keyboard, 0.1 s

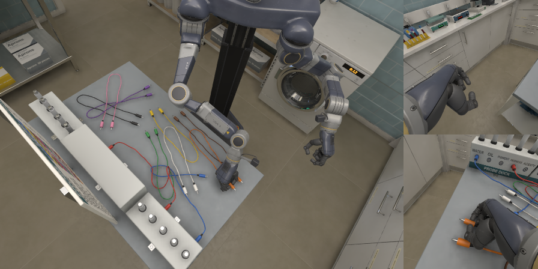R 228 985 275, 35 90 -26, -75 10 -66, 1, tips 18 34 105, 18 57 107, 6 44 71, -10 40 62, -21 39 56. L 539 852 369, -39 91 -16, -38 0 92, 9, tips 17 -30 106, 18 -65 108, 7 -43 74, -10 -40 66, -21 -39 60. Base. Camera 982, 9 88 47, 100 -10 0

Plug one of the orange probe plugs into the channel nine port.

R> a4 r6 w2 e1 x1 thumb 0 -2 1 index 0 2 1 ring 0 0 -1 little 0 0 -1
